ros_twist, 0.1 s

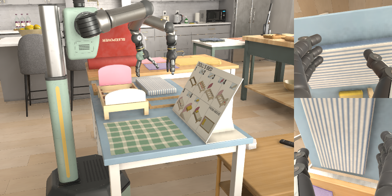R 486 131 133, 28 -1 -96, -96 3 -28, 126, tips 0 -75 145, 23 74 147, 0 74 147, -23 74 147. L 665 123 113, 1 0 -100, -26 -97 0, 77, tips 0 48 145, 23 -46 147, 0 -46 147, -23 -46 146. Base. Camera -83 -1660 534, 28 91 -31, 95 -31 -3

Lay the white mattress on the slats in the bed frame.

right_twist: {linear: {x: 0.014, y: 0.011, z: -0.132}, angular: {x: -0.03, y: 0.00, z: -0.09}}
right_gripper: {position: 0.126}
right_thumb: {thumb_x: 0.000, thumb_y: 0.000, thumb_z: 0.000}
right_index: {index_x: 0.000, index_y: 0.000, index_z: 0.000}
right_middle: {middle_x: 0.000, middle_y: 0.000, middle_z: 0.000}
right_ring: {ring_x: 0.000, ring_y: 0.000, ring_z: 0.000}
left_twist: {linear: {x: 0.003, y: 0.003, z: -0.147}, angular: {x: -0.01, y: 0.02, z: -0.08}}
left_gripper: {position: 0.078}
left_thumb: {thumb_x: 0.000, thumb_y: 0.000, thumb_z: 0.000}
left_index: {index_x: 0.000, index_y: 0.000, index_z: 0.000}
left_middle: {middle_x: 0.000, middle_y: 0.000, middle_z: 0.000}
left_ring: {ring_x: 0.000, ring_y: 0.000, ring_z: 0.000}
cmd_vel: {linear: {x: 0.000, y: 0.000}, angular: {z: 0.00}}
